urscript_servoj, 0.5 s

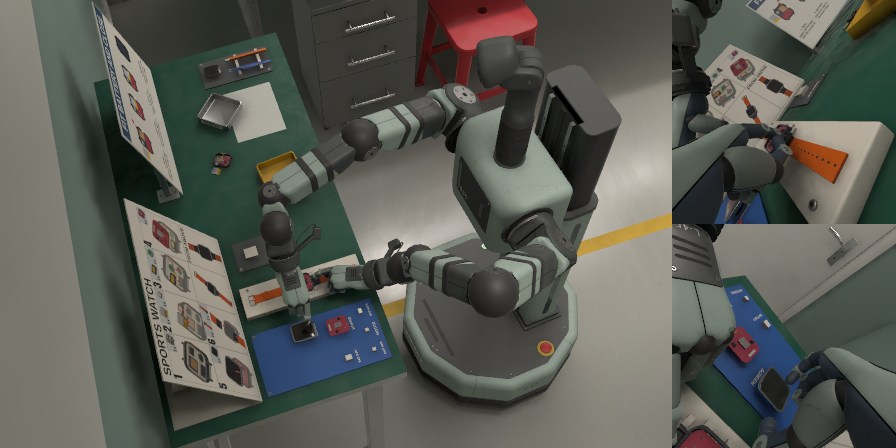R joints 118 -13 3 39 -61 -43 -15, 572 74 54, 2 2 -100, 10 100 3, 27, tips 13 12 92, 13 65 92, 5 37 63, -8 34 55. L joints 137 25 46 130 27 35 -24, 483 39 11, 33 -17 -93, -83 41 -37, 0, tips 28 -65 79, 24 -90 102, 5 -34 53, -9 -32 49. Torso joints 530. Base. Camera 702 841 1647, -15 -50 -85, -92 38 -6
servoj([2.0668, -0.2238, 0.0517, 0.6878, -1.0594, -0.7581, -0.2673]) # right
rq_move(170) # right
set_thumb([0.013, 0.012, 0.092]) # right
set_index([0.013, 0.065, 0.092]) # right
set_middle([0.005, 0.037, 0.063]) # right
set_ring([-0.008, 0.034, 0.055]) # right
servoj([2.3884, 0.4425, 0.7966, 2.2751, 0.4707, 0.6068, -0.4159]) # left
rq_move(255) # left
set_thumb([0.028, -0.065, 0.079]) # left
set_index([0.024, -0.090, 0.102]) # left
set_middle([0.005, -0.034, 0.053]) # left
set_ring([-0.009, -0.032, 0.049]) # left
set_torso([0.530])
set_base([0.000, 0.000, 0.0000])

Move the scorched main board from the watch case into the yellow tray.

servoj([2.1608, -0.1851, -0.0669, 0.8856, -1.1523, -0.6367, -0.3366]) # right
rq_move(220) # right
set_thumb([0.014, 0.023, 0.089]) # right
set_index([0.015, 0.051, 0.088]) # right
set_middle([0.005, 0.037, 0.061]) # right
servoj([2.3682, 0.4065, 0.7893, 2.2277, 0.5015, 0.5452, -0.3949]) # left
set_thumb([0.028, -0.065, 0.080]) # left
set_index([0.020, -0.087, 0.105]) # left
set_ring([-0.009, -0.032, 0.050]) # left
set_torso([0.529])
set_base([0.000, 0.000, -0.0001])
